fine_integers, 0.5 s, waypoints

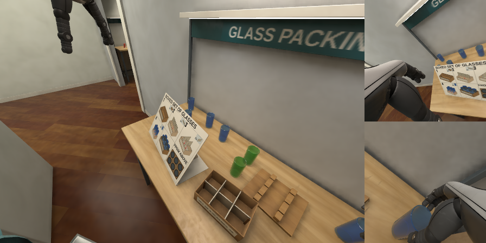R 393 -509 106, 0 0 -100, 73 -68 0, 60, tips 15 9 125, 21 84 126, 4 83 125. L 397 329 573, 0 0 -100, -100 0 0, 96, tips 15 12 123, 21 -106 124, 4 -106 125. Base. Camera 122 24 618, 75 22 -63, 28 -96 0
39259,-50858,10586,28785,12563,-40,5986,1500,889,12468,2104,8435,12569,413,8316,12519,39716,32916,57332,22209,-22201,-4,9600,1516,1197,12310,2121,-10566,12424,413,-10620,12530,0,0,0

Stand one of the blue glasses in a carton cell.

39259,-50858,9186,28728,12703,-18,4636,1510,1343,12469,2100,7602,12569,415,7564,12522,39678,32917,57429,22212,-22206,-11,9600,1516,1197,12310,2122,-10566,12424,413,-10620,12530,-1,36,-2
